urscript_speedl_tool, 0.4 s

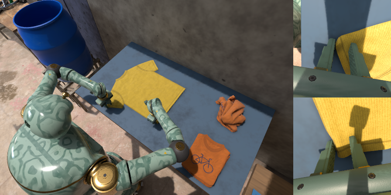R -16 1006 434, 0 100 1, 61 -1 79, 26. L -354 1006 565, 1 100 1, 61 -1 79, 26. Base. Camera 1020, -7 85 52, 100 8 0

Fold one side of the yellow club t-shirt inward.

speedl(in_tool([0.000, 0.000, 0.001, 0.01, -0.01, 0.00]), a=5) # right
rq_move(208) # right
speedl(in_tool([0.001, 0.002, -0.001, 0.00, 0.01, 0.00]), a=5) # left
rq_move(207) # left
set_base([0.000, 0.000, 0.000])
